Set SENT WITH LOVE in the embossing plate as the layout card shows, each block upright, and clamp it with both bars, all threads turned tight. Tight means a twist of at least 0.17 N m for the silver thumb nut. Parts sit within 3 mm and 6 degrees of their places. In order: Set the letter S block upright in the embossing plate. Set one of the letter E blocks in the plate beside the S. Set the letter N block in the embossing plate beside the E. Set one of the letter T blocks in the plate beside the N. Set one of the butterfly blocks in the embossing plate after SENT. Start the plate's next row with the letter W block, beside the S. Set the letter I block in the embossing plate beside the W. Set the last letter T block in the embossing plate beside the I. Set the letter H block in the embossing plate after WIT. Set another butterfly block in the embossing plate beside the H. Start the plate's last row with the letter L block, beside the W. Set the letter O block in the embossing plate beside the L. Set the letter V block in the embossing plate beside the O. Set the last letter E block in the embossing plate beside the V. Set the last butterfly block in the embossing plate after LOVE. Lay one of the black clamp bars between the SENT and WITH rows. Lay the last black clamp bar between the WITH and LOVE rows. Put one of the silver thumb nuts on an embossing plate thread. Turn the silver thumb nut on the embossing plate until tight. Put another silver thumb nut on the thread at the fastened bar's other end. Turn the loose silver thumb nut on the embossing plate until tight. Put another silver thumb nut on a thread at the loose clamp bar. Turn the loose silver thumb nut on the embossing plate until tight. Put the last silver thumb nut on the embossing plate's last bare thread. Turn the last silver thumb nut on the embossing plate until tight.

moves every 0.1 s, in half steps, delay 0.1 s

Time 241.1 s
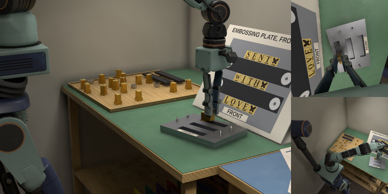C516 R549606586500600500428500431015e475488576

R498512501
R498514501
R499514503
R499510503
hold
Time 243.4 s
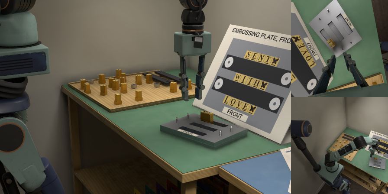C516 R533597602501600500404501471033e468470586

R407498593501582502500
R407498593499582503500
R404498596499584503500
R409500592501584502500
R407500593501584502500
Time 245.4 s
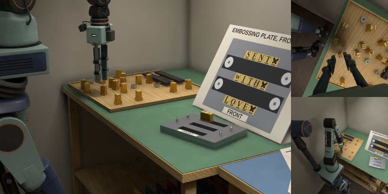C516 R460602675500600500536500593033e435451652

hold
R502510499
R502520499
R503530501
R500536500
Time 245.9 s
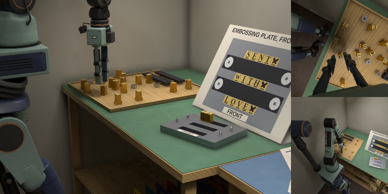C516 R460604675500600500535500594033e436452654

R500530500
R500518500
R500508500
hold
hold
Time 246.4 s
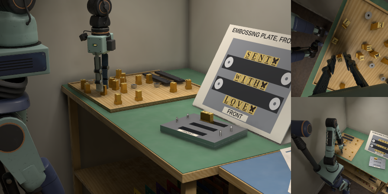C516 R461610675500600500535500594033e441456657

R500500500500500500468
hold
hold
hold
hold
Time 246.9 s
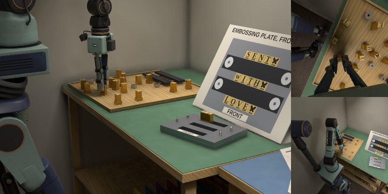C516 R460610675500600500535500594016e441456657

hold
hold
hold
R500486500
R499470498
R501442497500498500500
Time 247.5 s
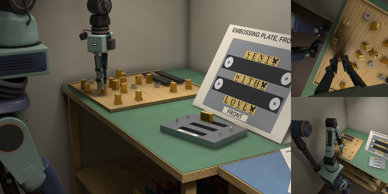C516 R460608675500600500535500594015e440456657

R508426493500494500500
R527436474500478500500
R550460449500458500500
R572484427501438502500
R587494413501426502500
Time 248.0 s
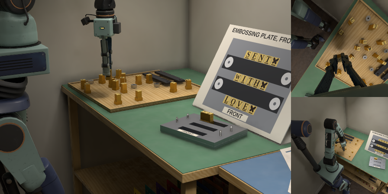C516 R468594667500600500513500599015e434446644

R593500407500422500500
R590502406499422498500
R591500408499422498500
R591498408500422500500
R591500408500420500500
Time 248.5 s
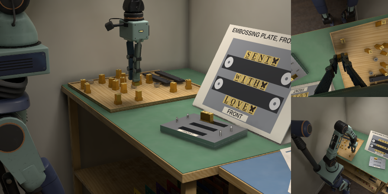C516 R494594642499600500443499582015e449449625

R591502408499422498500
R592500405501420497500
R591500408501420497500e535538412
R591500408501420497500e534544414
R593500407499422498500
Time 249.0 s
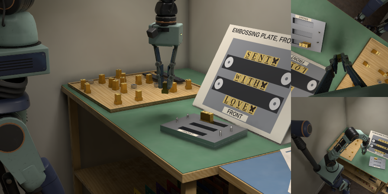C516 R519594616499600500402499522015e461458603

R593500407499422498500
R591502408501422497500
R590502410501422497500
R585504414501426497500
R568520433499442498500
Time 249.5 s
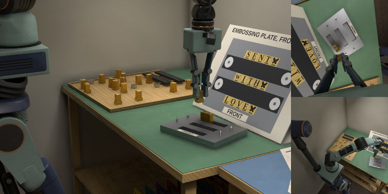C516 R544594591499600500413500451015e470474583

R546538455499460498500
R525546479499478498500
R509540495
R501528502
R501514504499500498500
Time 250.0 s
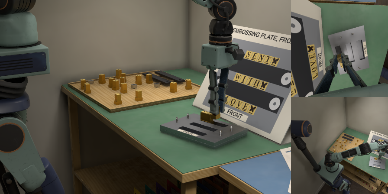C516 R552603582500600500427500431015e476489577

hold
R498500501
hold
hold
hold
R497504503
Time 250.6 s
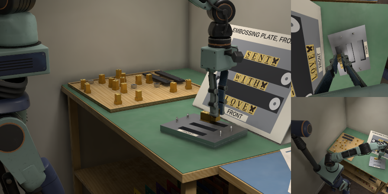C516 R552605583500600500427500431015e477490577

R495508504
R496508501
R498508501
R498512501
R498514501
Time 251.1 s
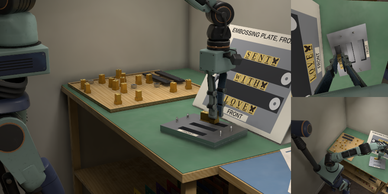C516 R551607583500600500427500431015e477490577

R498512501
R499508503
hold
R500502500
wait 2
R500502500500500500510
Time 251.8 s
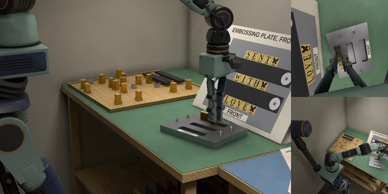C516 R551609583500600500428500431015e477492577

R500502500500500500509
hold
hold
hold
hold
R500488500
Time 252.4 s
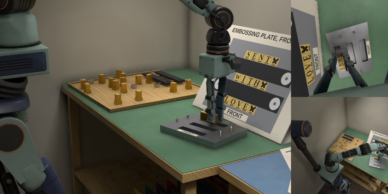C516 R551609583500600500428500431025e477492577

R499472503
R497454510499496498500
R493444523500492500508
R481456555498482501500
R470476586498472501500
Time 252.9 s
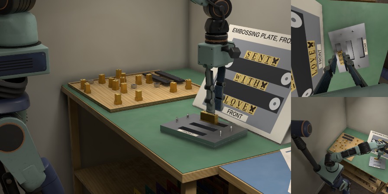C516 R550601586501600500430501429028e475485578

R464490605501464502500
R460496613501460502500
R460502617501460502500
R458500620500460500500e504486537
R458500618501460502500e505490539
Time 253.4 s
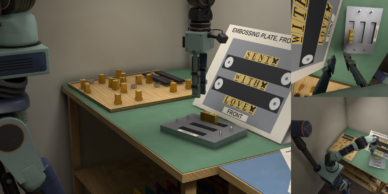C516 R541597613501600499456500410033e474476588

R461500615503462501500e507492544
R461500615503462501500e508494548
R460500617500460500500e510498549
R461500615500462500500
R461500615501462502500
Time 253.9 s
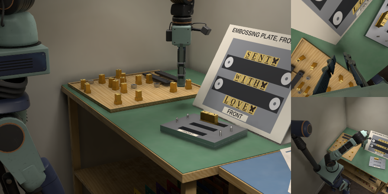C516 R529597645501600500492500400033e476474600

R460500617501460502500
R462500617502460499500
R461500615502462499500
R459500615500462500500
R461500615500462500500
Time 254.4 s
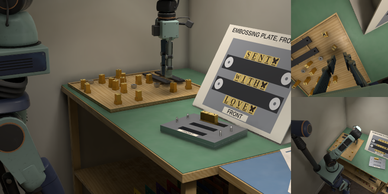C516 R518597677500600500529500404033e479477617

R460500617503460501500
R463504610502462499500
R466510605502466499500
R471516582500474500500
R482520553500482500500
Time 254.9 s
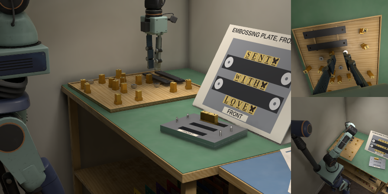C516 R507598708500600500560500420033e480485637

R492514526502490499500
R497508510
hold
R500502500
hold
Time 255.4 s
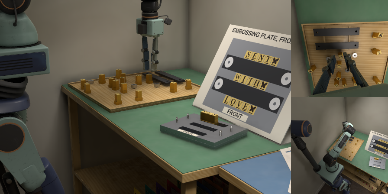C516 R505602715500600500567500426033e480489642

hold
hold
R499508496
R497520492500498500500
R497530492
R499534498
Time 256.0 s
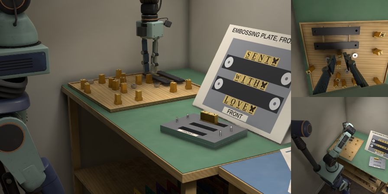C516 R505605714500600500567500426033e480490642

R500528500
R500518500
R500508500
hold
hold
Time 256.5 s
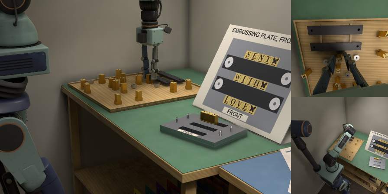C516 R505610714500600500567500426033e481493643

R500500500500500500468
hold
hold
hold
hold
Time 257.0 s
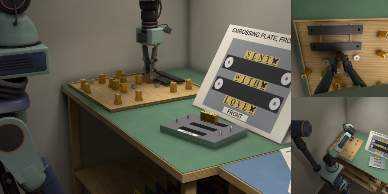C516 R505610714500600500567500426016e481493643

hold
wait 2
R500488500
R500472500
R500446500e494474483
R502428495500502500500
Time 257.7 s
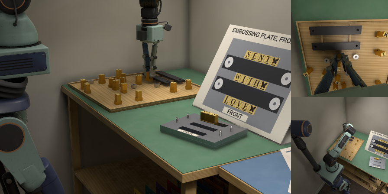C516 R505606714500600500567500426015e481492643

R511434471500510500500
R520454447501518502500
R529478418501526502500
R540492393498534501500
R542498387498538501500
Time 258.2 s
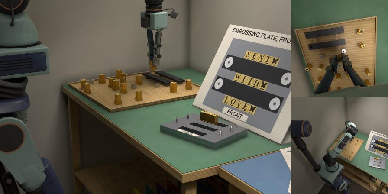C516 R510593700500600501555500416015e479481632

R543500384498538501500
R541500385498538501500
R542500382498538501500
R543498384500538500500e491490431
R541500385500538500500
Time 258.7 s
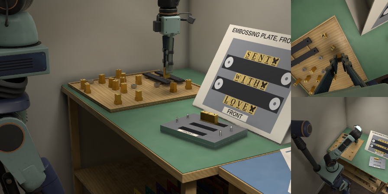C516 R522593668500600500522500402015e477474613

R542500387498538501500
R542500388498538501500
R545500383498538501500
R543500384499538498500
R542500387499538498500
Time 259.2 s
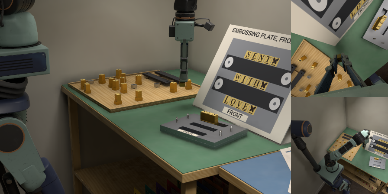C516 R534594637499600500485500401015e474474597

R542498387500538500500
R543500384498538501500
R543500384497538499500
R543500384499538498500
R542500387499538498500
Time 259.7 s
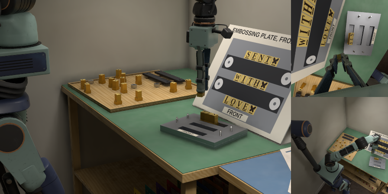C516 R545593605500600500451500413015e473477585

R541502391497536499500
R535508406498530501500
R527524432499522498500
R517540456499514498500
R506546481497508499500
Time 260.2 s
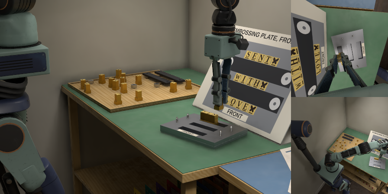C516 R554597581500600500429500430015e475487577

R502538495
R500524500
R501510502
R501504502
hold
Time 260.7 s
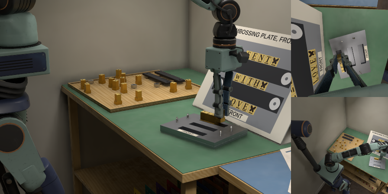C516 R555604579500600499428500431015e478492577

hold
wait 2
R498504501
R496508501
R496510501e499506490
R499508503e499508492
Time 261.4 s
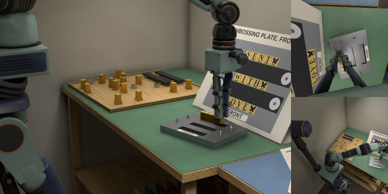C516 R555606580500600499428500431015e478493577

R500512500e501508497
R501514502
R499512503
R498508501
R498504501
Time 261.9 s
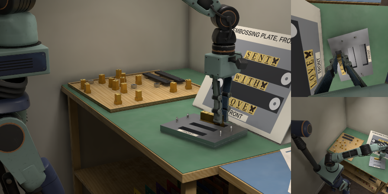C516 R554609580500600499427500431015e478495576

R500502500502500499500
hold
hold
R500500500500500500510
R500500500500500500509
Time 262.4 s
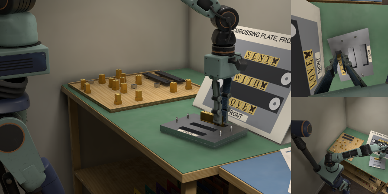C516 R554609580500600500427500431015e478495576

hold
hold
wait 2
R500488500
R499472503500502500500
R494452508500508500500
